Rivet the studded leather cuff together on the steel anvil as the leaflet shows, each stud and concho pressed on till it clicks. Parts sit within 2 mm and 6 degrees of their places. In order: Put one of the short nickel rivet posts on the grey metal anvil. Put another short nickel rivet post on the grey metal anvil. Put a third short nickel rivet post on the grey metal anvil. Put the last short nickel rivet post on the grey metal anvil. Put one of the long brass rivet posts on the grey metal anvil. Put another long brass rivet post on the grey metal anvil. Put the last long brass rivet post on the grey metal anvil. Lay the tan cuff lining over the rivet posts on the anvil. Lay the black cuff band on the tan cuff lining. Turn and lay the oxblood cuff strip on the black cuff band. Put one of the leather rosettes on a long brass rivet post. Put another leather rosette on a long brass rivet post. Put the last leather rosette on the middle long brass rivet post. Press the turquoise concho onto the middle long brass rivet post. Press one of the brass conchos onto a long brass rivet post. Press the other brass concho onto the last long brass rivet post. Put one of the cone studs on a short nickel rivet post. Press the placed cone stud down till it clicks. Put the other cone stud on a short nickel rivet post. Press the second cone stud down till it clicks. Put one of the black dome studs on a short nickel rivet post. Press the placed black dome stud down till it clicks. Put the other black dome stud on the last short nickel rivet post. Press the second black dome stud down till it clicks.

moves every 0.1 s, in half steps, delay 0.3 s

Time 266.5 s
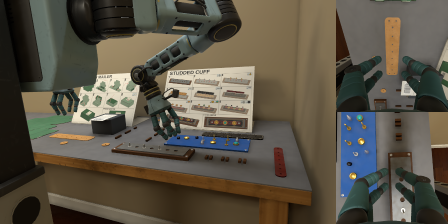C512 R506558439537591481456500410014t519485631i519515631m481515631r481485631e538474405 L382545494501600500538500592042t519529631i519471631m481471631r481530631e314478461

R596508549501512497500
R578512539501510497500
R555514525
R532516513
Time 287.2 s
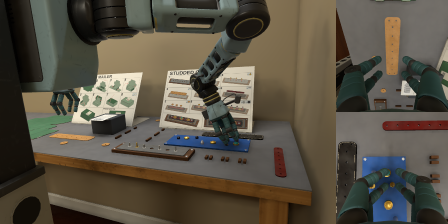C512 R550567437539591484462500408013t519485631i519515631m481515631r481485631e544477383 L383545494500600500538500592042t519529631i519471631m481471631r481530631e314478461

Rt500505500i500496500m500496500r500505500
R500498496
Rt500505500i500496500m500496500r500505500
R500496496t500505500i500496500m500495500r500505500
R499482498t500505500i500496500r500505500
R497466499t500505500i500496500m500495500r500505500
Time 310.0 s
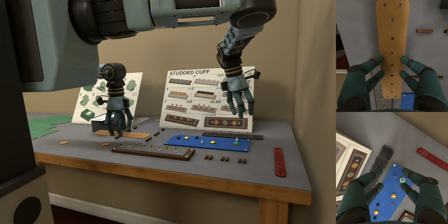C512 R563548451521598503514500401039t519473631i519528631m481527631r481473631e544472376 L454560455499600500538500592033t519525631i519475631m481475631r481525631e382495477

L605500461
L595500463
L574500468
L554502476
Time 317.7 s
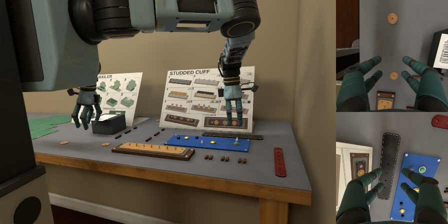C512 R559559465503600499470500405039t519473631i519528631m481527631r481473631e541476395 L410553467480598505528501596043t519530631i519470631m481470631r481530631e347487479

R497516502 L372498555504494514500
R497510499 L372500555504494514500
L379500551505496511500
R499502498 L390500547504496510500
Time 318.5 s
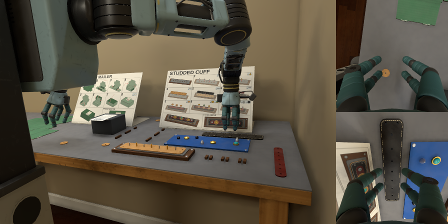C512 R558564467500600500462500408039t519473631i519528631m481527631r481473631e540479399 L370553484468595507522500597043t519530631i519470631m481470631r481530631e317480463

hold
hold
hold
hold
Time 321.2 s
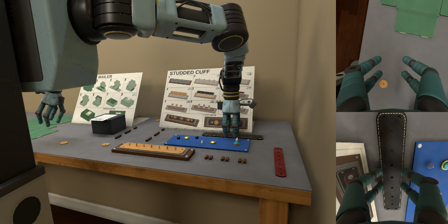C512 R558572467500600500462500408037t519474632i519527631m481527631r481473631e539482401 L366553486466594507522500598043t519530631i519470631m481470631r481530631e314480461

Rt500501500i500499500m500499500r500505500
Rt500503499i500496499m500496499r500503499
Rt500506497i500490497m500490497r500508497
Rt500510496i500485495m500485495r500513495
Ri500485495m500484495r500514495
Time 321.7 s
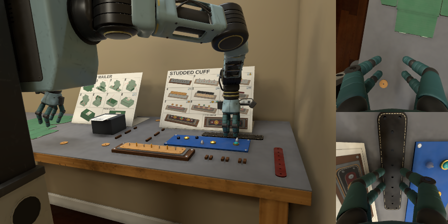C512 R558572467499600500462500408030t519478631i519524631m481524632r481478631e539482401 L366553486466594507522500598043t519530631i519470631m481470631r481530631e314480461

R499496498
R499490498
R499482498
R499472498
R499462498 L499498498
R492458495
R483460492e507474481
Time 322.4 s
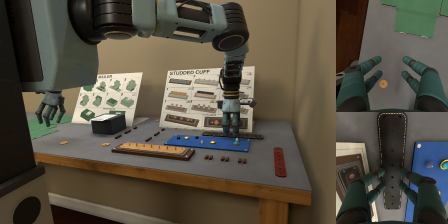C512 R558570467500600500462500408030t519478631i519524631m481524632r481478631e539481400 L366553486466594507522500598043t519530631i519470631m481470631r481530631e314480461

R457464484
R426468475
R397476467
R382484460
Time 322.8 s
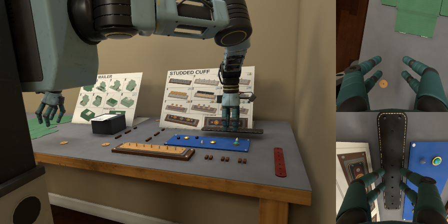C512 R556564467500600500462500408030t519478631i519524631m481524632r481478631e541477397 L366553486466594507522500598043t519530631i519470631m481470631r481530631e314480461

R376492459
R376496459
R374498460
R374500460e501496502
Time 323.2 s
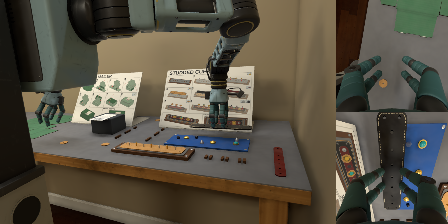C512 R540560462500600500462500408030t519478631i519524631m481524632r481478631e543474390 L366553486466594507522500598043t519530631i519470631m481470631r481530631e314480461

R374500460e497496511
R376500459e497496518
R376500459
R376500459
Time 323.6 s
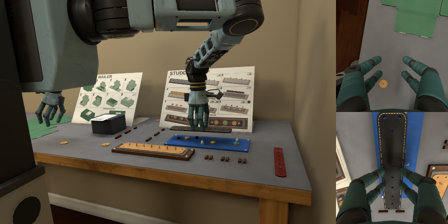C512 R520560455500600500462501408030t519478631i519524631m481524632r481478631e543474389 L366553486466594507522500598043t519530631i519470631m481470631r481530631e314480461

R382500460
R394500465
R414502471
R437502478
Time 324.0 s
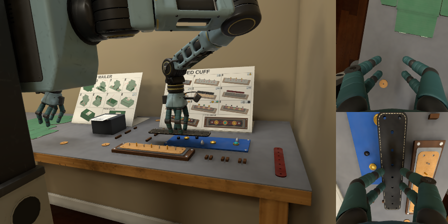C512 R500560449500600500462500408030t519478631i519524631m481524632r481478631e542474394 L366553486466594507522500598043t519530631i519470631m481470631r481530631e314480461

R461506486
R480510491
R492512495
R499510498
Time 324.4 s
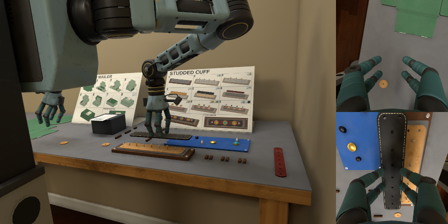C512 R486560445500600500462500408030t519478631i519524631m481524632r481478631e540475400 L366553486466594507522500598043t519530631i519470631m481470631r481530631e314480461

hold
hold
hold
hold
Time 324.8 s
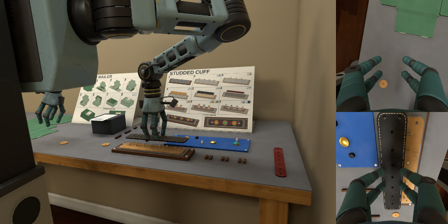C512 R484562444500600500462500408030t519478631i519524631m481524632r481478631e539476401 L366553486466594507522500598043t519530631i519470631m481470631r481530631e314480461

hold
hold
R501500497
hold
hold
R502498499
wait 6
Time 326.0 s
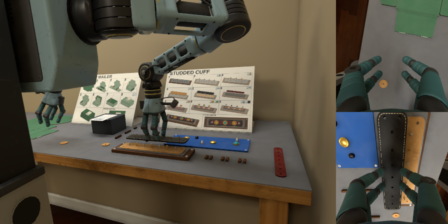C512 R485562444500600500462500408030t519478631i519524631m481524632r481478631e540476400 L366553486466594507522500598043t519530631i519470631m481470631r481530631e314480461

R494500487
R490500476
R485500464e501500494
R484500458e501498494 Le502492503
R485500460
R487500468
R492502479497500499500
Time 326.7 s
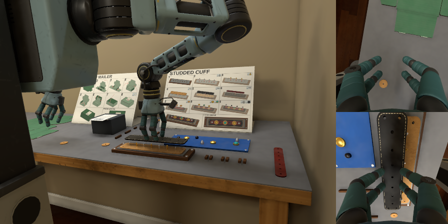C512 R483563440500600500462500408030t519478631i519524631m481524632r481478631e540476399 L366553486466594507522500598043t519530631i519470631m481470631r481530631e314480461

R494502487
R497504495
R498506497
R499508498
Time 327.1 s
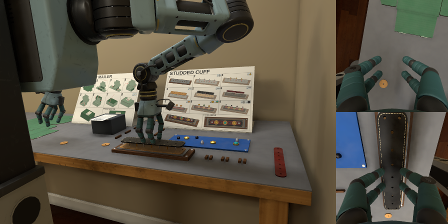C512 R481563436500600500462500408030t519478631i519524631m481524632r481478631e540477399 L366553486466594507522500598043t519530631i519470631m481470631r481530631e315479461

R501508497
R501508497
R501508497
R499510498
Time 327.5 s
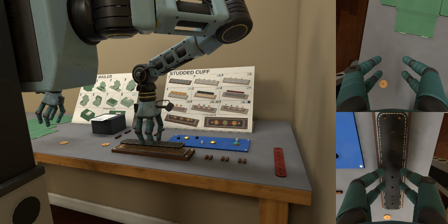C512 R481564435500600499462499408030t519478631i519524631m481524632r481478631e540477399 L366553486466594507522500598043t519530631i519470631m481470631r481530631e315479461

R499510498
R499510498
R501508497
hold
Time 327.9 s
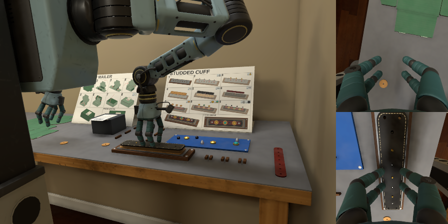C512 R481566435500600499462499408030t519478631i519524631m481524632r481478631e540478400 L366553486466594507522500598043t519530631i519470631m481470631r481530631e315479461

hold
hold
hold
hold
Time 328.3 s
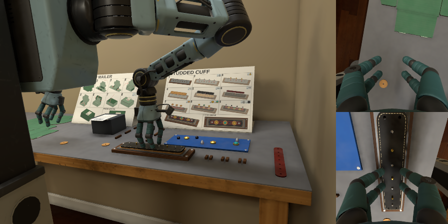C512 R481567435500600499462499408030t519478631i519524631m481524632r481478631e540479400 L366553486466594507522500598043t519530631i519470631m481470631r481530631e315479461

Ri500486496m500486496r500513496
Rt500504499i500492498m500492498r500507498
Rt500498500i500500499m500500499r500498500
Rt500495500i500503500m500504500r500495500
Rt500494500i500504500r500495500
Rt500496500
Rt500499500
hold
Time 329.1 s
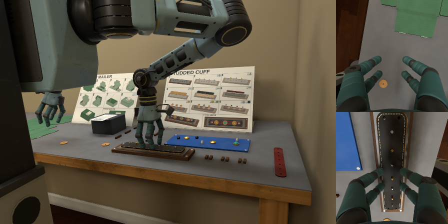C512 R481567435500600499462499408036t519473631i519526631m481526631r481474631e540479400 L366553486466594507522500598043t519530631i519470631m481470631r481530631e315479461

hold
R499496498
R499488498
R499474498
R500468500
hold
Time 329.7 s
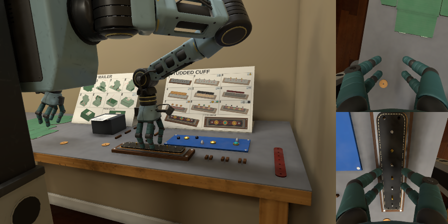C512 R481566435500600499462499408039t519472631i519527631m481528631r481472631e540478400 L366553486466594507522500598043t519530631i519470631m481470631r481530631e315479461

hold
R501496497
hold
hold
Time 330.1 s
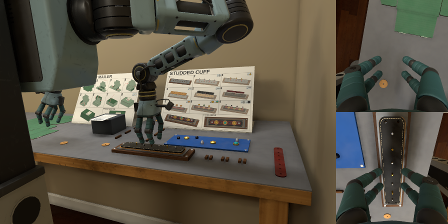C512 R481562435500600499462499408039t519472631i519527631m481528631r481472631e540477399 L366553486466594507522500598043t519530631i519470631m481470631r481530631e315479461

R510488494501494502500t500505500i500495500m500494500r500505500
R529480489501486502500i500496500m500496500r500504500
R562474478500470500500t500512496i500481494m500480493r500519494
R593476468502456499500t500504500i500496500m500495500r500504500
R615482462502446499500t500503501i500497501m500497501r500503501
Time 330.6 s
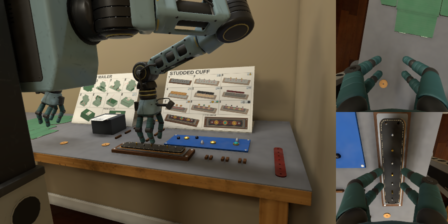C512 R482561435499600499465499406033t519476631i519525631m481524631r481475631e541476396 L366553486466594507522500598043t519530631i519470631m481470631r481530631e315479461

R625490458500442500500t500501502i500500502m500501502r500500502
R626496457499440498500t500502499i500497499m500496499r500503499
R626500457499440498500t500520491i500470485m500470484r500530485
R627500459501440497500t500501500i500499500m500499500r500501500
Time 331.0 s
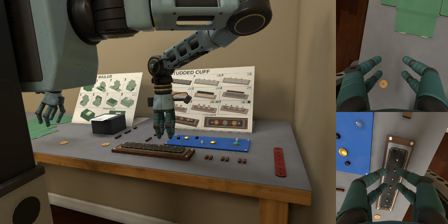C512 R499558430499600500491500400020t519482631i519518631m481517631r481482631e544475374 L366553486466594507522500598043t519530631i519470631m481470631r481530631e315479461

R629500458501440497500t500511496i500484492m500484492r500516492
R629500458501440497500t500493503i500512505m500510504r500491504
R628500456499440498500t500494503m500510504
R627498459499440498500t500493503
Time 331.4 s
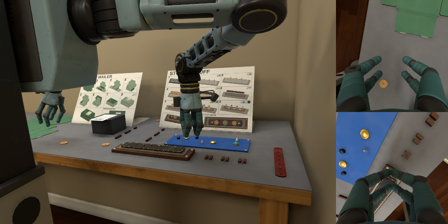C512 R520558423499600500525500403000t519490628i519505627m481506627r481493627e541477354 L366553486466594507522500598043t519530631i519470631m481470631r481530631e315479461

R627498459501440497500e480506460
R627498459501440497500e486506473
R626500457501440497500e492506486
R626502457501438497500e498502497
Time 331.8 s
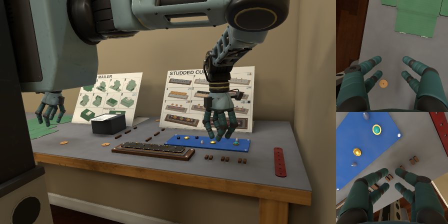C512 R542558417499600500556500417015t519484631i519515631m481515631r481485631e537478344 L366553486466594507522500598043t519530631i519470631m481470631r481530631e315479461

R623506459501440497500e503498505
R612512464501446497500e509500518
R596518469499454498500
R569522479499466498500
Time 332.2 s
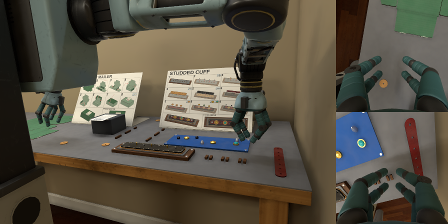C512 R565558409500600500583501445016t519484631i519516631m481516631r481485631e536478342 L366553486466594507522500598043t519530631i519470631m481470631r481530631e315479461

R543524485499478498500
R519520493
R507518496
R500512500
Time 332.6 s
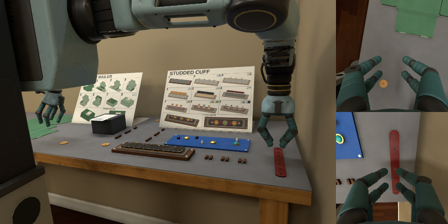C512 R576562406499600500592501461016t519484631i519516631m481516631r481485631e538478346 L366553486466594507522500598043t519530631i519470631m481470631r481530631e315479462

R500508500
hold
hold
hold
